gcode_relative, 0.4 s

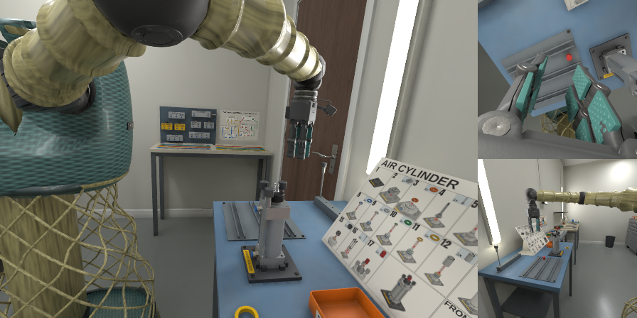R 751 -255 263, 0 1 -100, -66 -75 -1, 36. Base. Camera 471 -862 376, 16 96 -22, 99 -15 6

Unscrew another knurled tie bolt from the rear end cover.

G91 G1 X-59.7 Y-53.0 Z0.1 A-0.5 B-0.2 C-40.0 S36.2
